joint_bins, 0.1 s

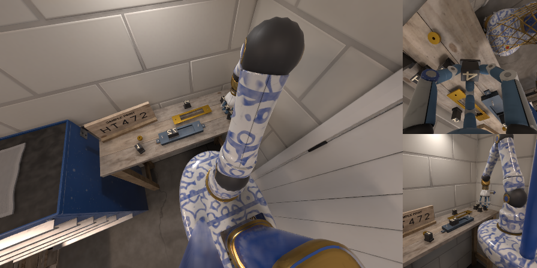R joints 29 17 -3 121 1 42 -150, 385 -195 84, 0 0 -100, -47 88 0, 30, tips 0 -25 147, 22 14 147, -15 9 144. Torso joints 541. Base. Camera 1 127 687, 45 -17 -88, -36 -93 0

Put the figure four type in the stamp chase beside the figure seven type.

119 123 126 131 128 130 157 26 128 129 128 127 127 128 129 127 128 128 128 128 128
